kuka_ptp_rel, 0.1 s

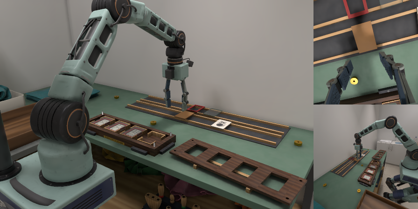R joints -12 40 -12 77 9 62 0, 619 51 81, 3 0 -100, 0 -100 0, 70. Torso joints 259. Base. Camera -336 -601 512, 73 58 -35, 61 -79 -3

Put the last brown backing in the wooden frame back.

PTP_REL {A1 0.61, A2 2.81, A3 0.04, A4 -4.51, A5 -0.07, A6 1.98, A7 -0.02}
